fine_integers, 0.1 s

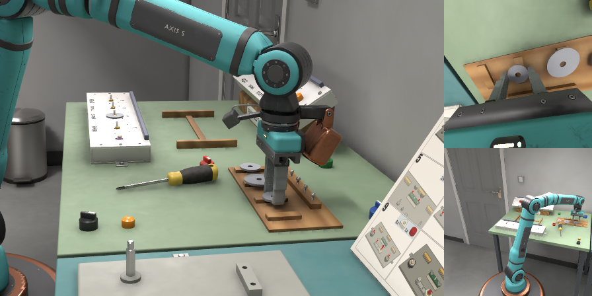R 766 -194 26, 0 0 -100, -33 94 0, 41. Base. Camera 774 -1249 448, -10 95 -31, 99 11 4
76557,-19442,2583,5230,-30949,37,4065,0,0,0

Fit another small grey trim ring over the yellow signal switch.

76547,-19390,2839,5200,-30966,30,3074,8,15,1
